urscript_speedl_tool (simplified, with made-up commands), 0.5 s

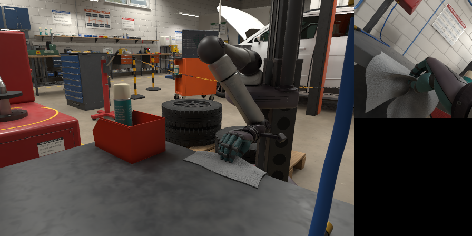R 174 342 735, -50 68 -53, -47 -73 -50, 4, tips 15 38 124, 21 57 125, 4 57 125, -13 54 122, -28 54 109. Camera 346, 0 26 97, 100 0 0

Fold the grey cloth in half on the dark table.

speedl(in_tool([0.000, 0.002, -0.010, 0.00, 0.00, 0.00]), a=5)
rq_move(255)
set_thumb([0.001, 0.003, 0.000])
set_index([0.000, -0.002, 0.000])
set_middle([0.000, 0.000, 0.000])
set_ring([0.000, 0.000, 0.000])
set_little([0.000, 0.000, 0.000])
